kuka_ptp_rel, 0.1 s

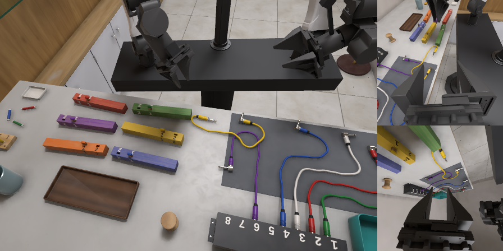R joints 27 -23 130 37 72 -9, 283 -134 172, 36 54 -76, -70 70 16, 32. L joints -7 -26 141 65 30 93, 236 152 227, 12 -86 -50, -99 -15 3, 75. Camera 740 -67 641, -54 -7 -84, -4 100 -6

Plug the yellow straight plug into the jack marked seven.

R: PTP_REL {A1 1.71, A2 3.80, A3 0.69, A4 -2.94, A5 0.29, A6 -2.93}
